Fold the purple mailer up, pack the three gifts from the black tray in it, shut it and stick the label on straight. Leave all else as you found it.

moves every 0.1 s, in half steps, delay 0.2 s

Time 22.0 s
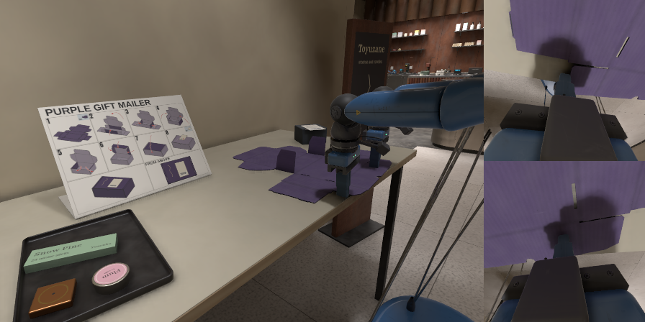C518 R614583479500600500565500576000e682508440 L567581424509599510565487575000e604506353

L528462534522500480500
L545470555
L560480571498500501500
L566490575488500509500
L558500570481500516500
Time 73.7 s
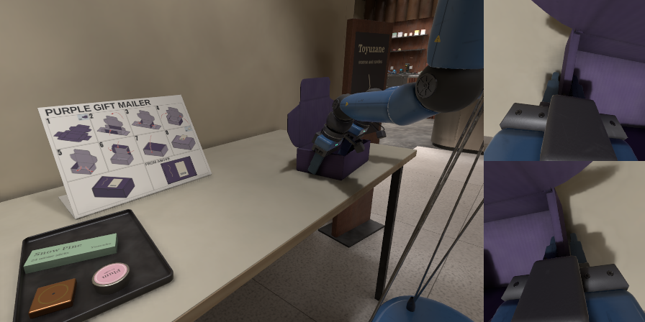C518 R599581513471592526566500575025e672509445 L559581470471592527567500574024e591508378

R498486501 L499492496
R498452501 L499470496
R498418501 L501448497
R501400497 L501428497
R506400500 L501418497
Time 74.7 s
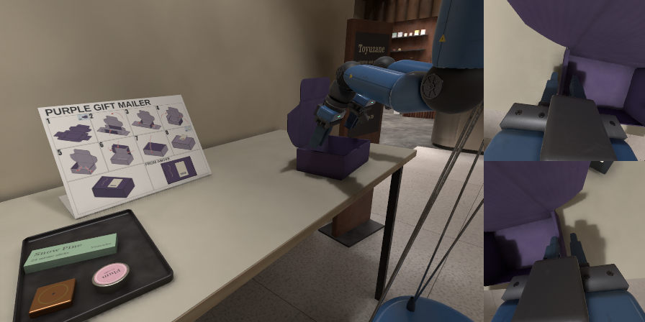C518 R605553516469589532571499571025e678508438 L559556469470591527567500574027e592509375

L500502500
hold
hold
R502500499 L501500497
R504500499 L503498497
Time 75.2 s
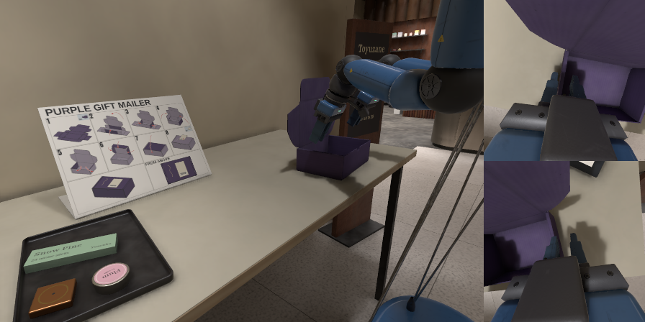C518 R607552517468589534572500570025e678508437 L559554469470591527567500574027e592508375

L503498497
L501498497
hold
hold
hold
B499504494
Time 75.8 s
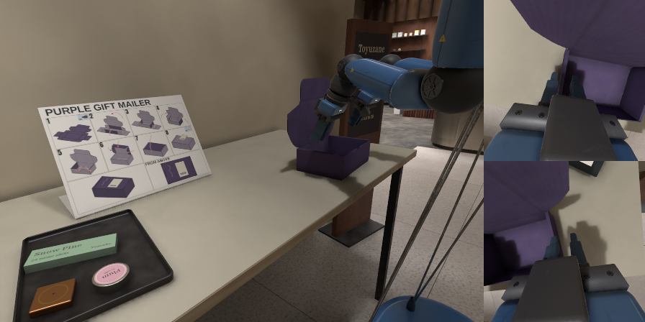C518 R608552517468588534572500570025e678508437 L560554468470591527567500574027e592508374

B499512481
B498522467
B498529454
L496500495 B498536443
B498541435
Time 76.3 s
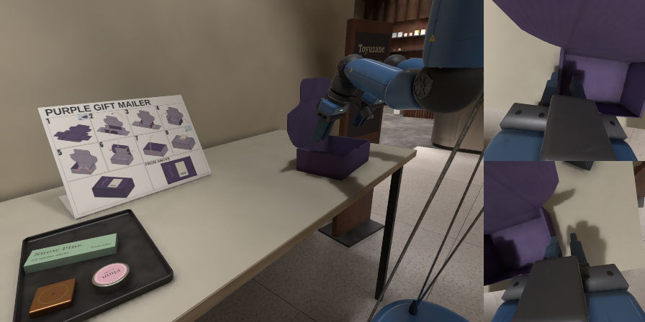C518 R613552515470589536577500564025e677508431 L561554470472591529572500569027e588508374

B498544430
B499544428
B499543429
B498540434
B498536442
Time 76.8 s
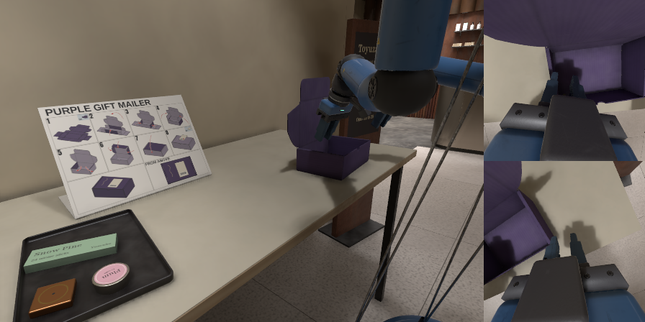C518 R627551503480588542590500543025e669508407 L566554473480591535587500549027e568508373

B498530452
B499522464
B499513478
hold
hold
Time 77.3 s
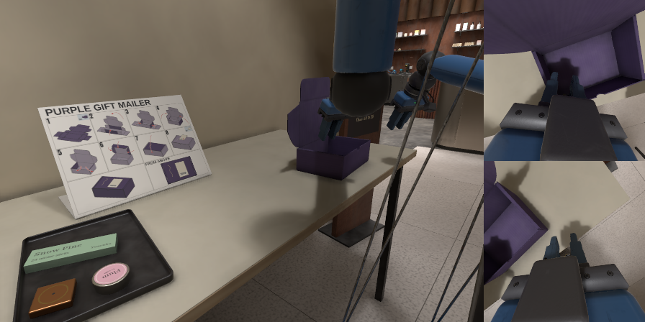C518 R635551493489588545597499525025e658508389 L570554474487591539595500532027e552508377

hold
hold
hold
hold
hold
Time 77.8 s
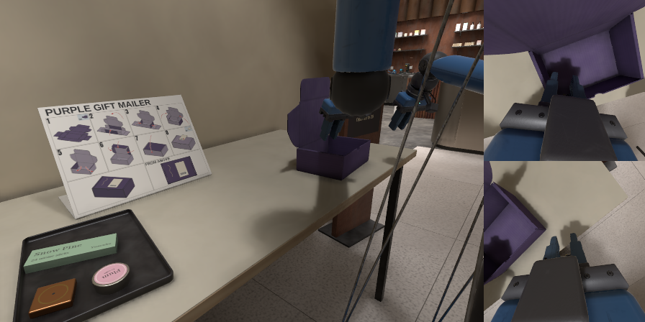C518 R636552493489589545597500525025e658508388 L571554475487591538595500531027e551508377

hold
hold
L460494481497490499540
L416488460495478498540
L399486452495474498540
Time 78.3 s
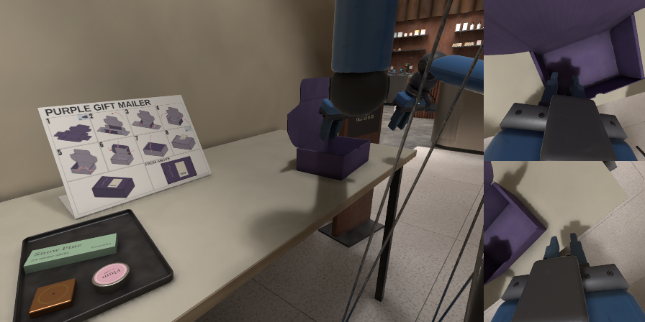C518 R636552493489589545597500525025e657508388 L570554474487592538595500532027e551508377

L399486452495474498540
L402486453495474498538
L404486454495474498500
L404488452495474498500
L403490450495474498500
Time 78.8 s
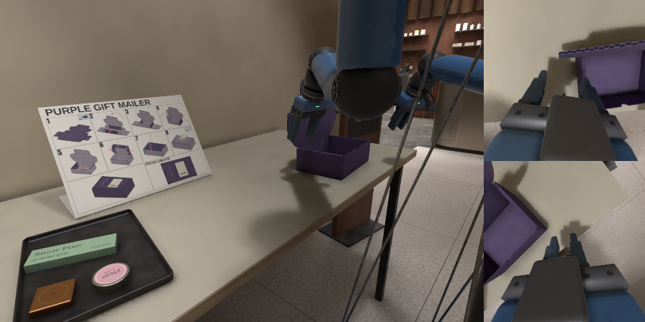C518 R636552493489588545597500525025e657508388 L543550461482594530584499554074e550508366

L401492451496474500500
L402494448496472500500
L403496446495472498500
L404496448495474498500
L406498447496472500500
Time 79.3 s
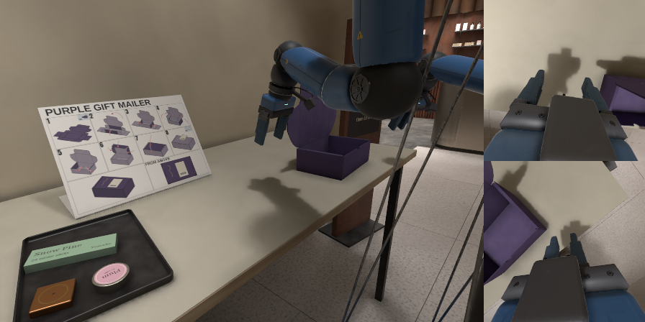C518 R636552493489588545597500525025e657508388 L517548447479595521569499573076e555507361

L405502445496472500500
L406504442495472498500
L406506442495472498500
L406508442496474500500
L409510439496474500500
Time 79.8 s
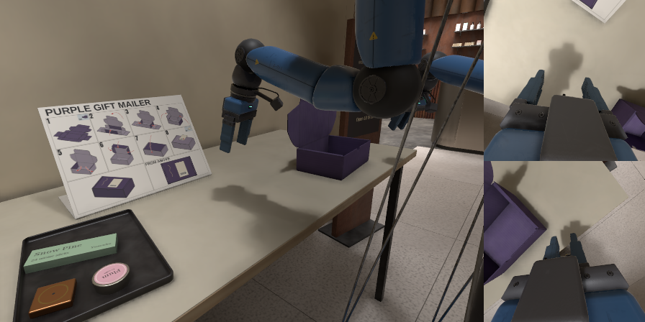C518 R636552493489588545597500525025e657508388 L492548432478597512548500588076e558508366

L411510438497472497500
L413512438497472497500
L412514436497472499500
L413516433497472499500
L417516432499472496500
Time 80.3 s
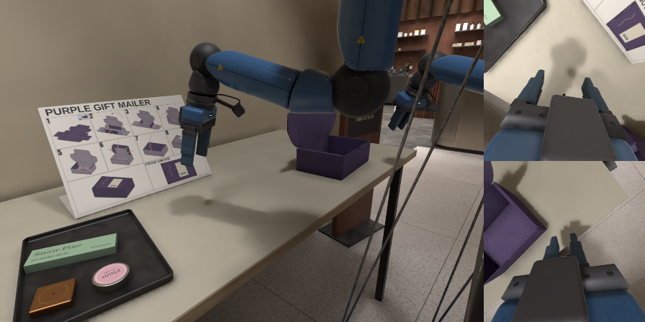C518 R636552493489589545597500525025e657508388 L468551414479598504525501597076e551509374

L419518431499474496500
L419520431499474498500
L420520428499472498500
L424520427499472498500
L424522427501474497500
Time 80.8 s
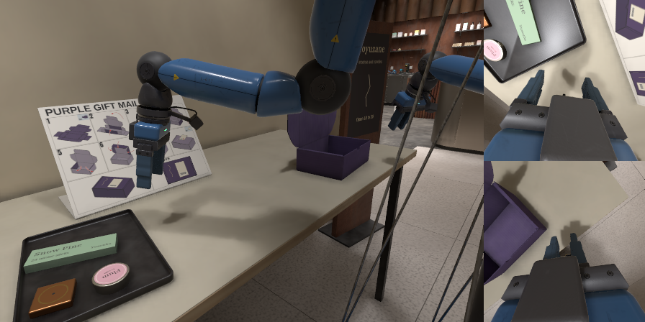C518 R636552493489589545597500525025e657508388 L446557395482598499500501600076e536507378

L426524426501474497500
L426522426501472497500
L426522426501472497500
L430520431499476498500
L457512457499486498500
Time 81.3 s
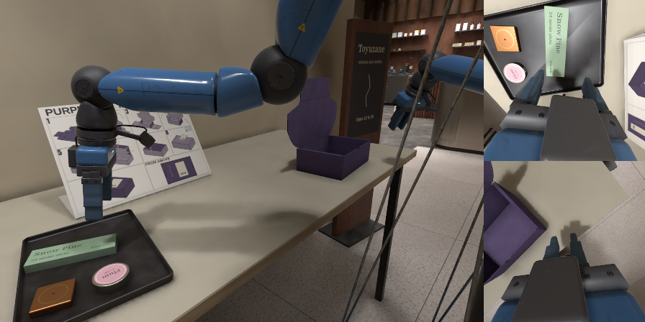C518 R636552493489589545597500525025e657508388 L426563375486599497474500597076e516502376

L485502484
hold
hold
hold
hold
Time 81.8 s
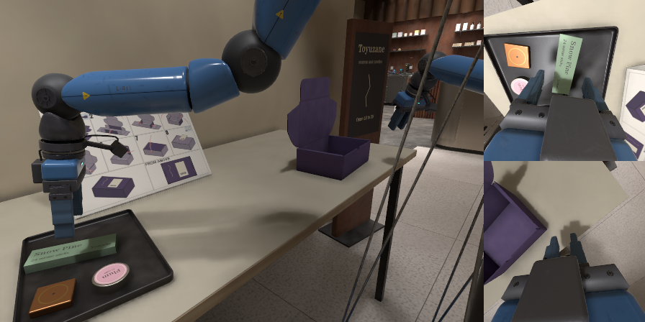C518 R636552493489589545597500525025e657508388 L418565367487599495466500594076e505496373

L494536500498498501500
L487568501
L492564501
L496544501501500502460
L500532500501500502460
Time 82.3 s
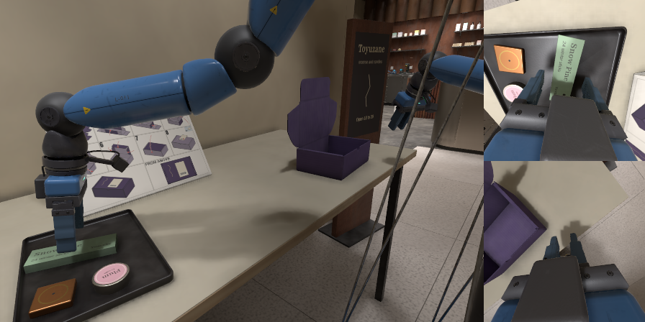C518 R636552493489588545597500525025e657508388 L417574367487599494465501594076e502495373

L500524500500500500460
L500514500500500500460
L500504500500500500460
L500502500500500500490
L500502500500500500490
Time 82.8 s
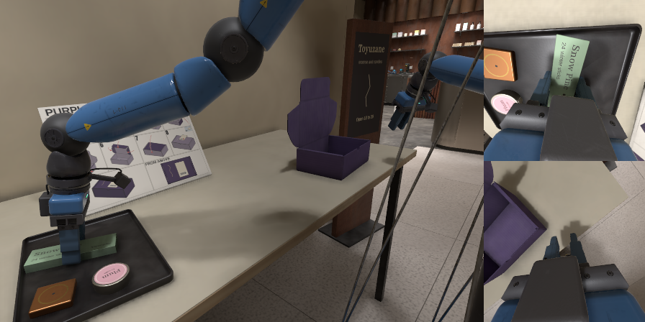C518 R636552493489588545597500525025e657508388 L417581367487599495465501594049e498492373

L500502500500500500490
L500502500500500500490
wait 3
L503468501
L511436506
L540440525498496501500
L571460543496494500500
L590478553495494498500
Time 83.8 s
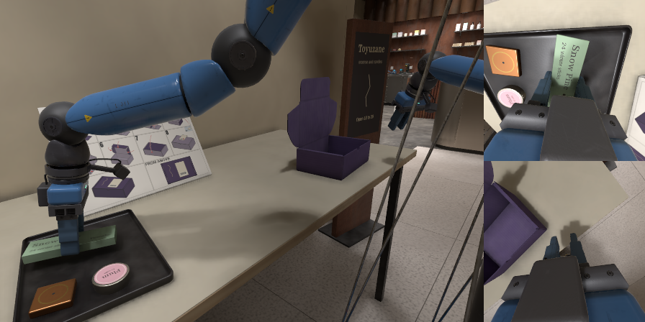C518 R636552493489589545597500525025e657508388 L417575368487599495465500594048e502495373

L596488557495494498500
L596494559495494498500
L594494560494492496500
L594492560496492495500
L596492557495492498500
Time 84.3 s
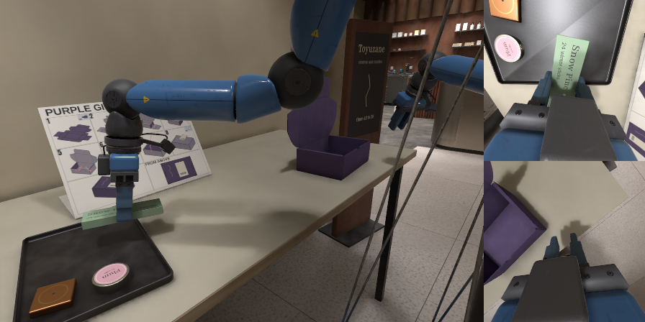C518 R636552493489589545597500525025e657508388 L440568382488599489460505591048e526505378

L598492558495494498500
L598492558497494497500
L597492556497492499500
L597492556497492499500
L599492555499492498500
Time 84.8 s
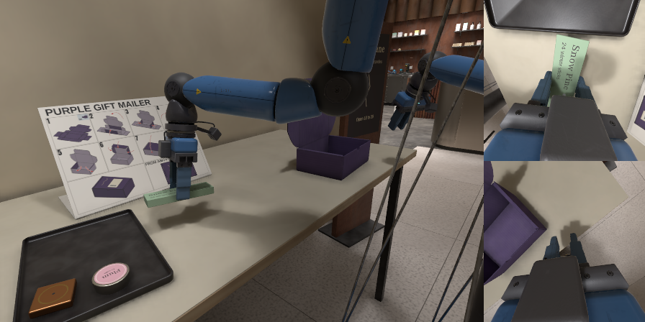C518 R636552493489589545597500525025e657508388 L466566399491598484454510588048e545508377

L600492553502492499500
L602492550502492499500
L601490548503490501500
L602490546505490502500
L604490545507490502500
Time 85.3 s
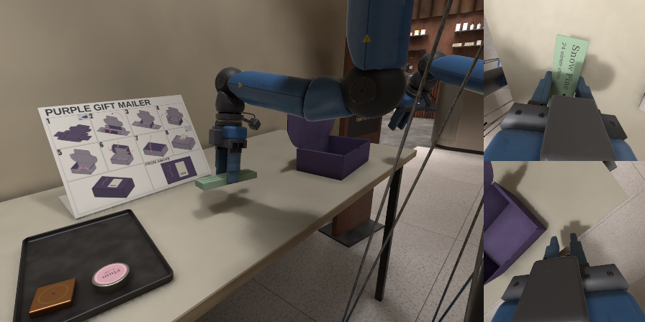C518 R636552493489589545597500525025e657508388 L492564414491598482447511584048e555508370

L603490548507490502500
L600490551507492502500
L599492555507492502500
L595492561506492500500
L592490565504492499500
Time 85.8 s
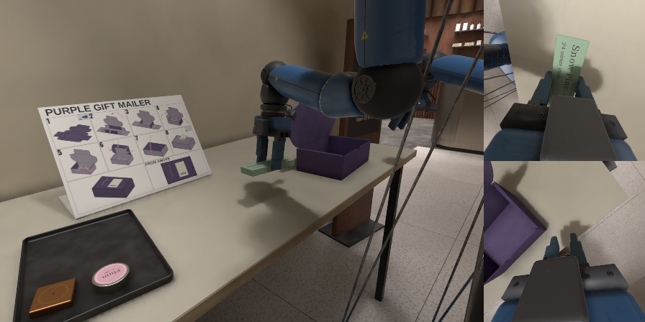C518 R636552493489588545597500525025e657508388 L520561428489598486440504580048e556508362

L591490567504492499500
L591492572502492499500
L587492573502492499500
L586492576502492499500
L586492576502492499500
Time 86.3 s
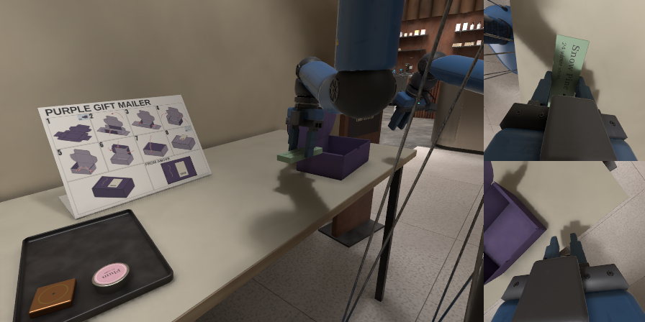C518 R636552493489589545597500525025e657508388 L544559446489599489434501575048e550509373

L584490577501494497500
L584490577501494497500
L585492578502492499500
L582492577502492499500
L582492577501494497500
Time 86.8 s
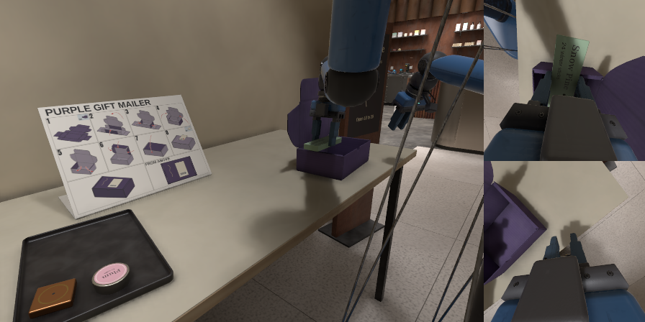C518 R636552493489589545597500525025e657508388 L567557467490599489429501571048e555506396

L577492571501494497500
L547492544502496499500
L517496515
hold
hold
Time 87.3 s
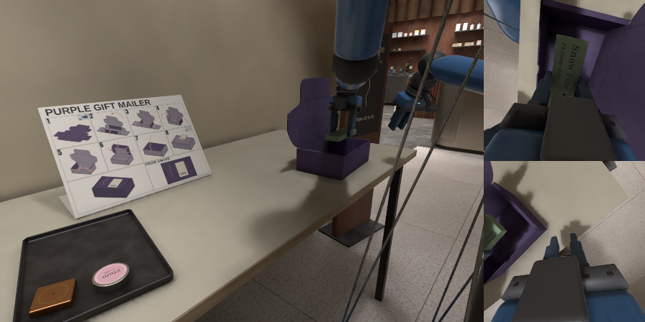C518 R636552493489589545597500525025e657508388 L586555486490599488425500566048e565497417

hold
hold
L500538500
L499576498
L499588498
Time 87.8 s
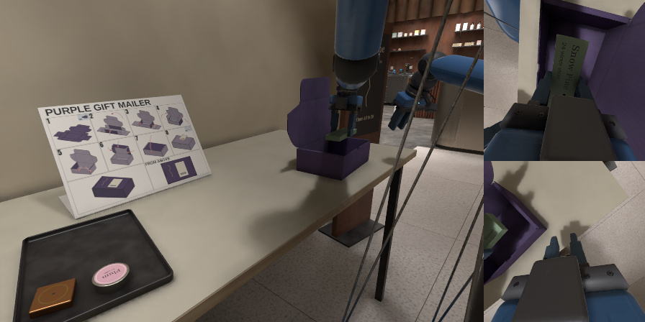C518 R636552493489588545597500525025e657508388 L586555486491599489425500566048e565497417

L500580500502502499500
L500566500
L500550500502500499500
L500536500
L500524500502500499515
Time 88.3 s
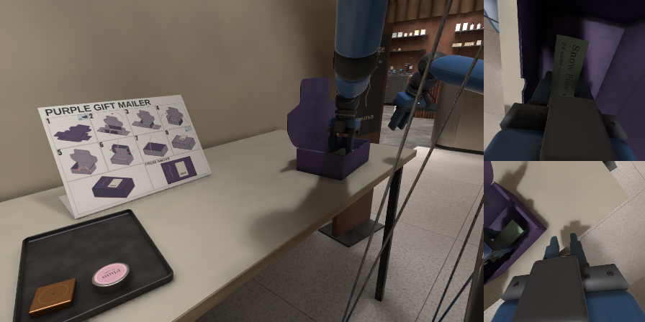C518 R636552493489589545597500525025e657508388 L586576485490599489426500567048e566495420

L499512498
hold
hold
L500500500
hold
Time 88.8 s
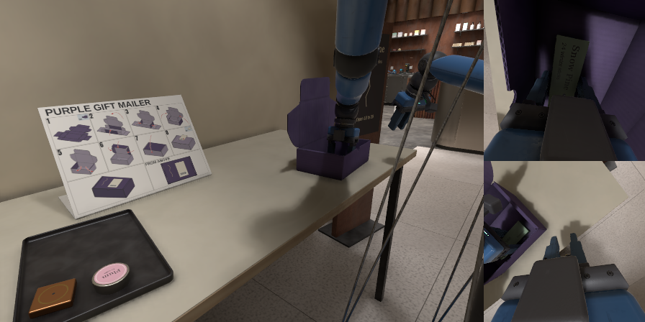C518 R636552493489589545597500525025e657508388 L586582485491599490426500567063e567494421

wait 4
L501498502
hold
hold
hold
L500454500
L499408498
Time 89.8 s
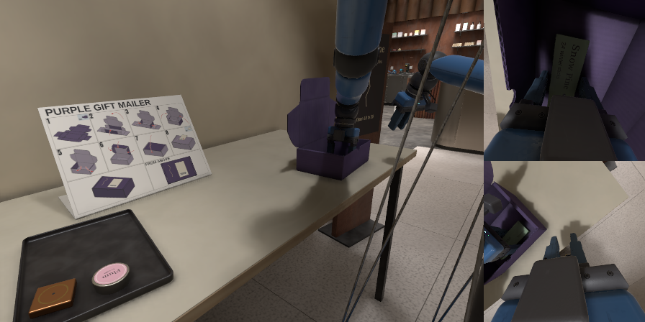C518 R636552493489589545597500525025e657508388 L586582486491599490426500567063e567494422

L496392495
L487398488498500501518
L461432466499502503500
L434470442499504503500
L418492429499504503500
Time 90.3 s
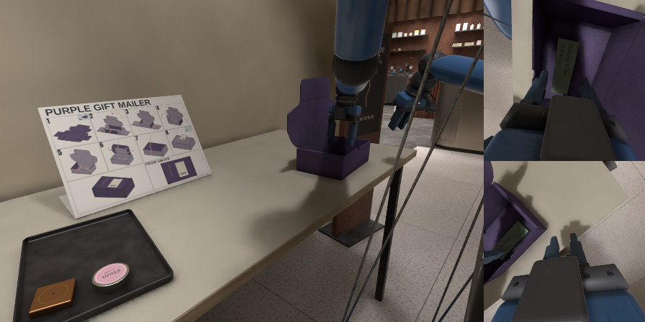C518 R636552493489588545597500525025e657508388 L585561485491599490426500567063e564498415

L415498426499506503500
L414500424500506504500
L415500426501504504500
L417500425501504504500
L418500427500506504500
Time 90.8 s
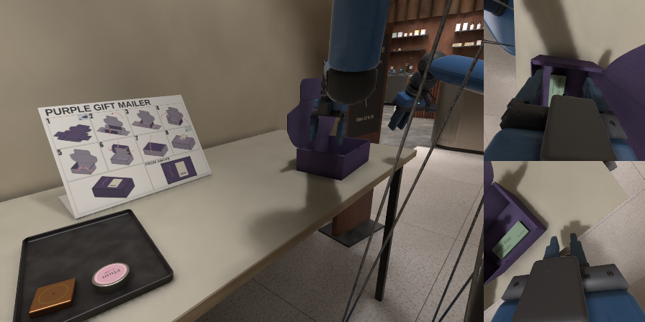C518 R636552493489589545597500525025e657508388 L565557466488599491429498570081e555506394

L416498428
L414498429499504503500
L414500429497506503500
L414500429494506502500
L415498430494506500500
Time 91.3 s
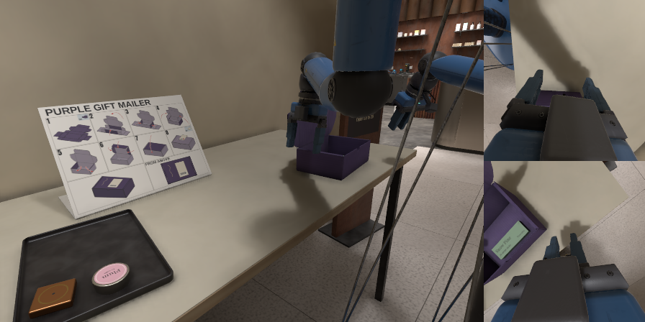C518 R636552493489589545597500525025e657508388 L542556446486599492432496573081e551508371

L413498433494506500500
L412498434492506501500
L410498435489504500500
L407496438487504499500
L406496440482506498500
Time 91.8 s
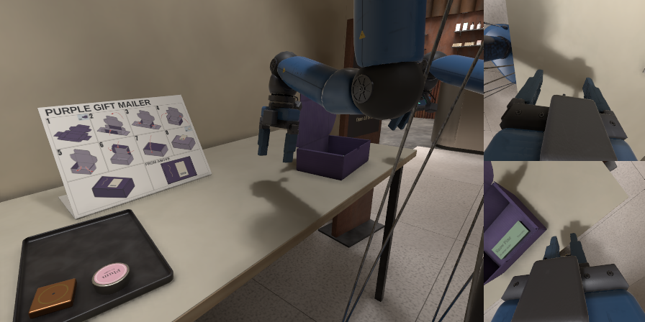C518 R636552493489588545597500525025e657508388 L519556427486598488436501577081e556507360

L404496441480508497500
L404498441481508497500
L407500438484506498500
L409502433487506499500
L412502429490508502500
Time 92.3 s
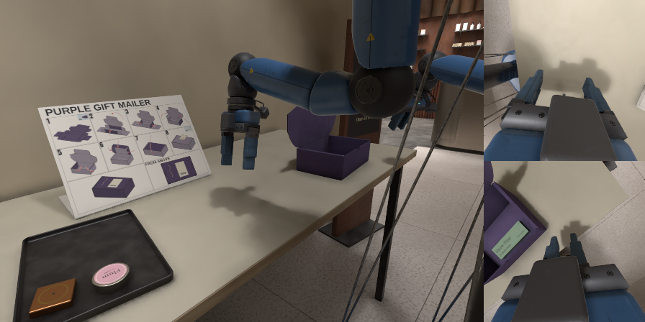C518 R636552493489589545597500525025e657508388 L494555410489596475441514579081e556508369

L414504429495508504500
L417506425498508505500
L419510425500510506500
L421510424503510507500
L422510421503508507500
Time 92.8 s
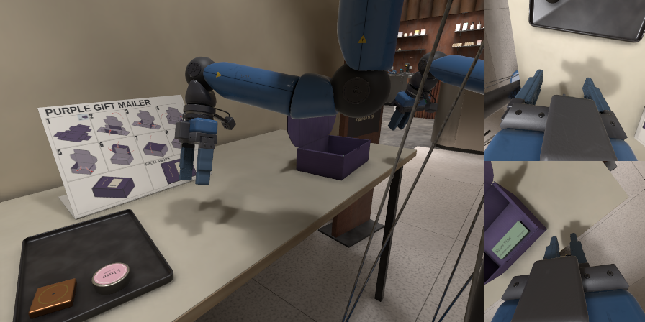C518 R636552493489588545597500525025e657508388 L471556390487594469446519582081e550509375

L421512419505508507500
L425512418506510509500
L425512420506510509500
L425512420507508508500
L425512420507508508500
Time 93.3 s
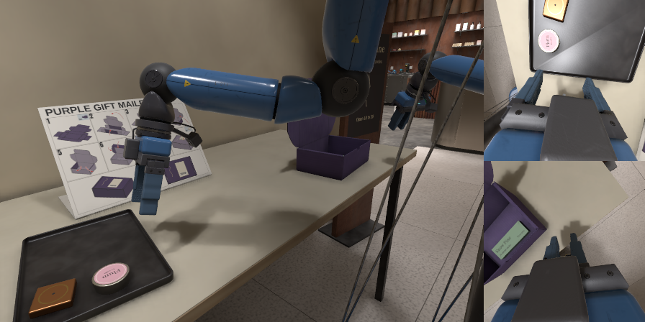C518 R636552493489589545597500525025e657508388 L450560368479595475452513587081e542508375

L425512420508510510500
L425512420508510510500
L431510424507508508500
L458506452
L484500482
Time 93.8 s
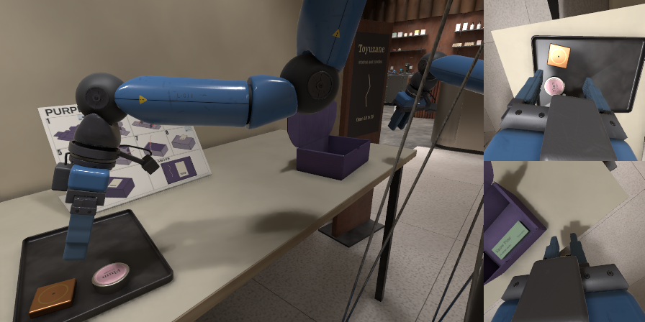C518 R636552493489589545597500525025e657508388 L431564346471594484459503591081e526505370

hold
hold
hold
hold
L499538498
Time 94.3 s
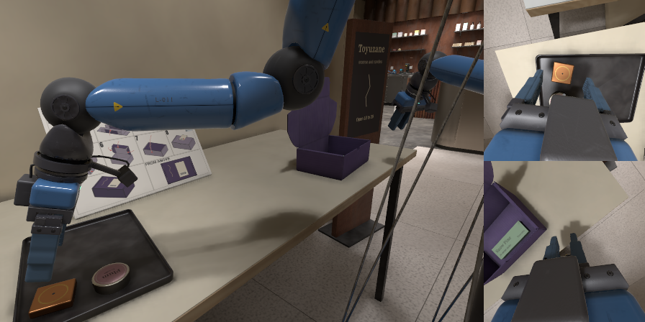C518 R636552493489589545597500525025e657508388 L425564340469594486461501592081e521503367

L499570498501502502500
L499564498
L500544500500500500460
L500532500500500500460
L500526500500500500460
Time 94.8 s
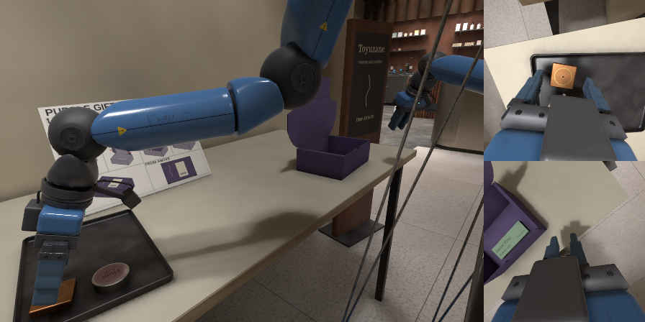C518 R636552493489589545597500525025e657508388 L425575340468594487462500592081e520503367

L500516500
L500506500500500500460
L500500500500500500460
L502498499500500500490
L502498499500500500490
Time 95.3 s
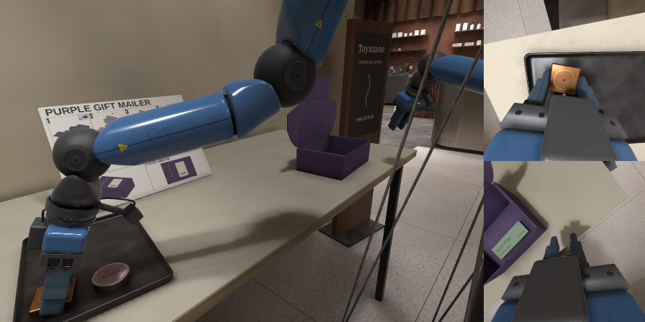C518 R636552493489589545597500525025e657508388 L425581340468594487462500592055e518502366

L500498500500500500490
hold
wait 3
L503464501
L507432508500502500500
L526430533499506498500
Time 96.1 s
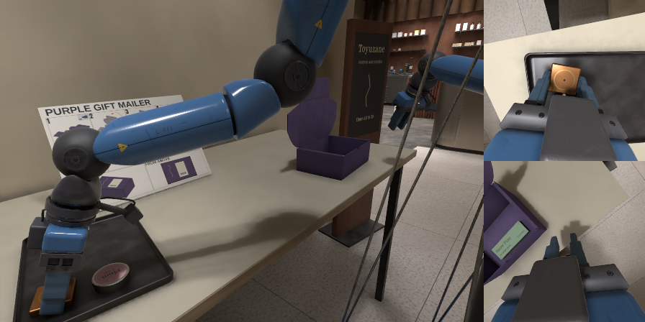C518 R636552493489589545597500525025e657508388 L425581340469594487462500592054e518502366

L545442560499508496500
L558454576498510494500
L563462583498512494500
L566466586498512494500
L566464586497512493500
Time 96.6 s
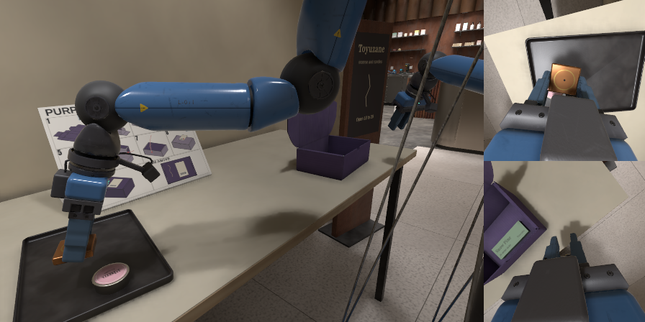C518 R636552493489588545597500525025e657508388 L433565351470595487467502594054e530506371

L565464584497512493500
L565466584497512493500
L568466585498512494500
L568466585498512494500
L570468584500512494500
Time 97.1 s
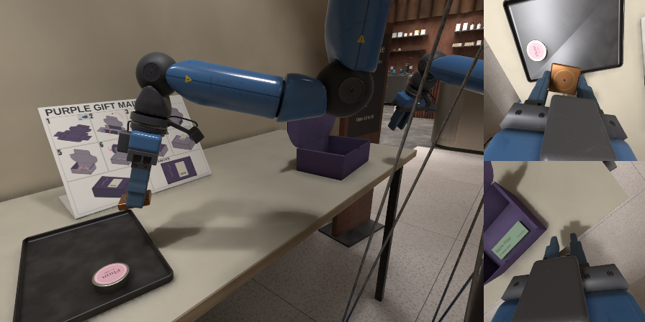C518 R636552493489589545597500525025e657508388 L451555374474596488478507597054e545508375

L571470582500514494500
L573470581500516494500
L575472580500516496500
L578474577499516498500
L581478574499518498500
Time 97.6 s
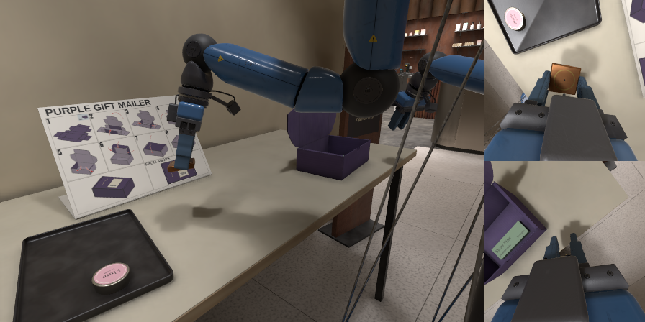C518 R636552493489589545597500525025e657508388 L469546397477597489491509599054e554508373

L584480572502520499500
L588484571504520500500
L590488565504522500500
L595494561505524502500
L595498561506524504500
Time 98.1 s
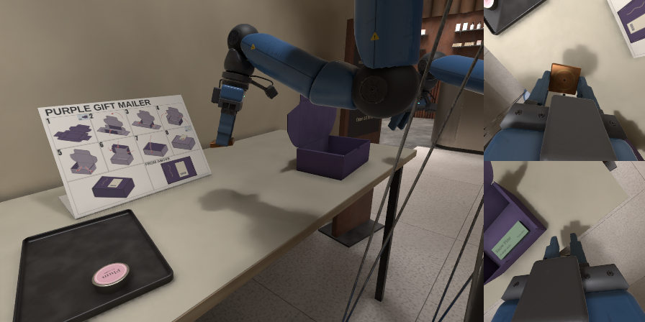C518 R636552493489589545597500525025e657508388 L491540418475597493508509599054e558508366

L595502561506524504500
L592506565505522502500
L591510567505520502500
L587510573504520500500
L586512576504520500500
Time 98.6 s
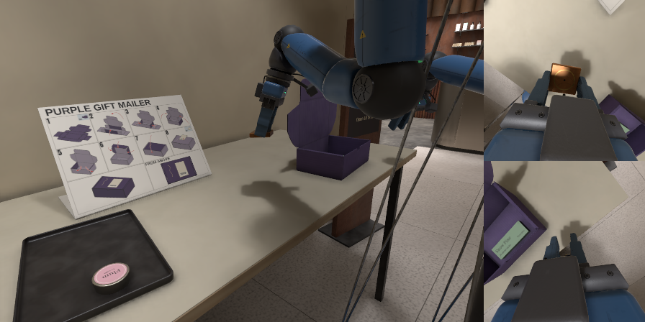C518 R636552493489588545597500525025e657508388 L516540436470595503529506595054e555507360

L584514577504518500500
L584514577504516500500
L583516579504514499500
L579516581502514499500
L577516581502516499500
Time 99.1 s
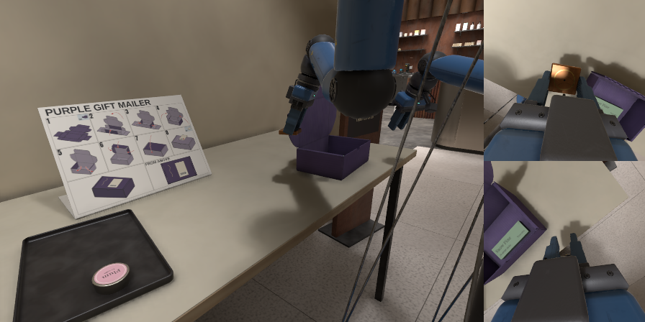C518 R636552493489589545597500525025e657508388 L539544456469594512545503589054e550509372

L578518583504514499500
L578518583504514499500
L578518583502514499500
L577518581502514499500
L577518581504514499500
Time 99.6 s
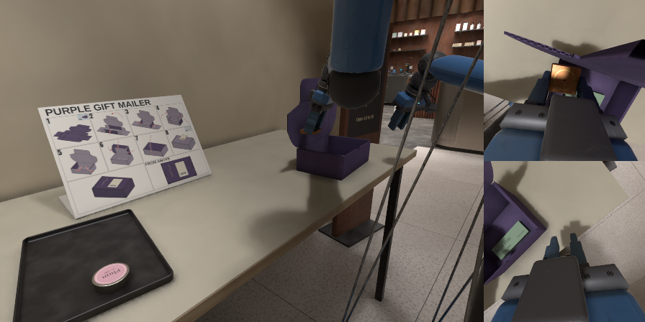C518 R636552493489589545597500525025e657508388 L559549479471594517556502583054e555507393

L577516581504514499500
L571514577502512499500
L546508546502508499500
L517502517
hold
